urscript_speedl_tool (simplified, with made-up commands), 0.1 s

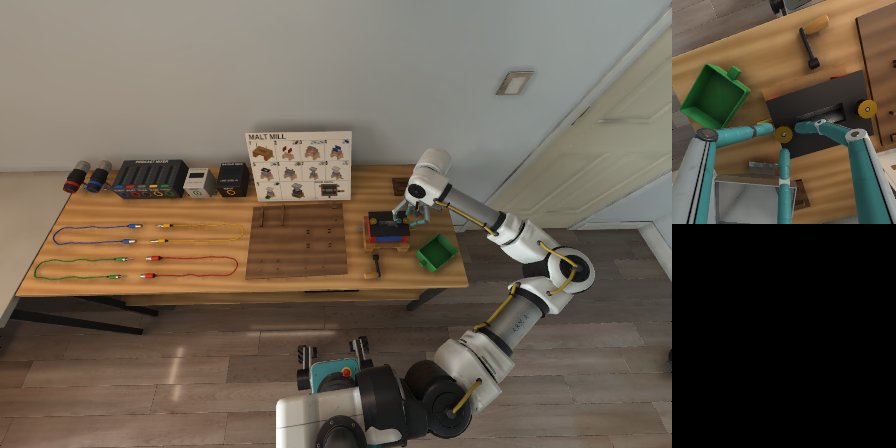R 256 817 454, 0 100 0, -68 0 73, 36, tips 0 -24 199, 22 12 199, -21 13 199. Base. Camera 978, 0 88 47, 100 0 0

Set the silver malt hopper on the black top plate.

speedl(in_tool([-0.154, 0.019, -0.076, 0.00, 0.01, -0.42]), a=5)
rq_move(173)
set_thumb([0.000, 0.000, 0.000])
set_index([0.000, 0.000, 0.000])
set_middle([0.000, 0.000, 0.000])
set_base([0.000, 0.000, 0.00])
